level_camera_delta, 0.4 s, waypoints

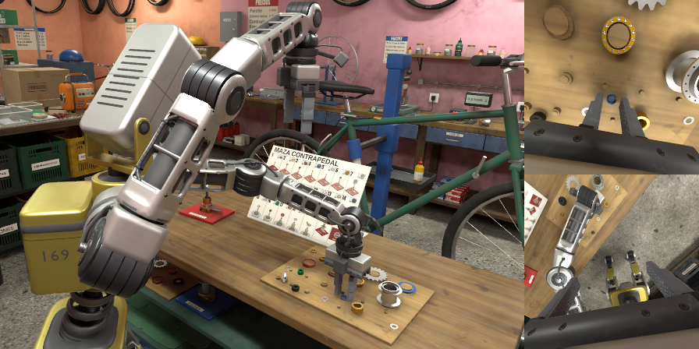R 79 164 883, 0 100 0, 23 0 -97, 110. L 239 633 967, 0 100 0, 74 0 -67, 27. Base. Camera 661, 1 31 95, 100 -3 0

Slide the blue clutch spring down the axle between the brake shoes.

L500502500500500500473 B500500500
